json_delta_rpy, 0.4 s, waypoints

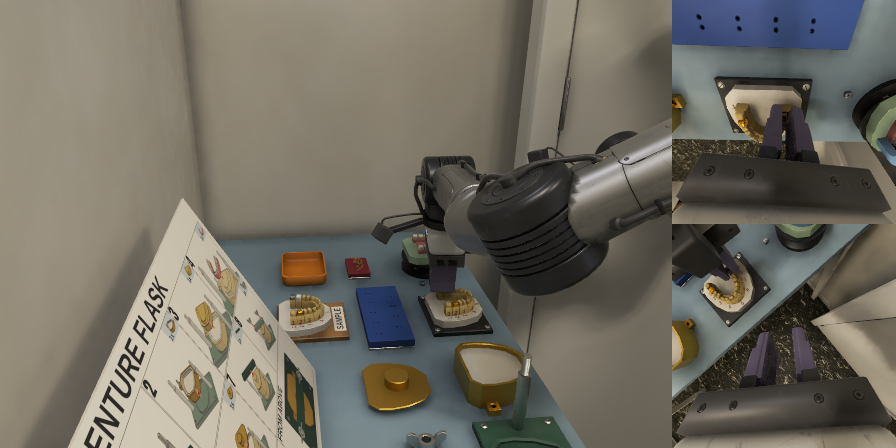R 362 -46 113, 57 0 -82, 0 -100 0, 22. L 499 35 51, -1 -1 -100, 38 -93 1, 9. Base. Camera 292 839 501, 41 -82 -39, -90 -44 -1

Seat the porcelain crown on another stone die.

{"right": {"position": {"x": -0.1, "y": -0.2, "z": 0.0}}, "left": {"position": {"x": 0.0, "y": -0.5, "z": -4.7}, "grip": 0.06}}
